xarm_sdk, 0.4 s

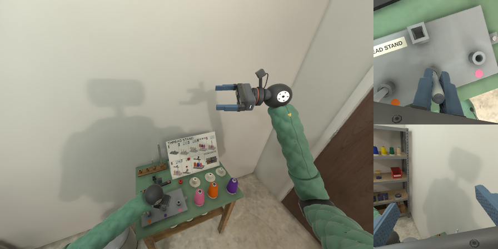R 619 -150 712, 18 98 -7, 94 -15 31, 110. L 535 121 96, 29 -8 -95, -25 -97 0, 11. Camera 151 -5 886, 84 -3 -54, -4 -100 0
right.set_servo_cartesian([619.4, -149.8, 712.3, 102.6, -71.2, 157.3])
right.set_gripper_position(850)
left.set_servo_cartesian([534.9, 120.5, 95.5, 179.8, -17.6, -14.4])
left.set_gripper_position(86)

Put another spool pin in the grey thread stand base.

right.set_servo_cartesian([619.5, -149.7, 712.3, 102.7, -71.1, 157.3])
left.set_servo_cartesian([534.8, 121.2, 72.7, 179.8, -17.6, -14.4])
left.set_gripper_position(0)
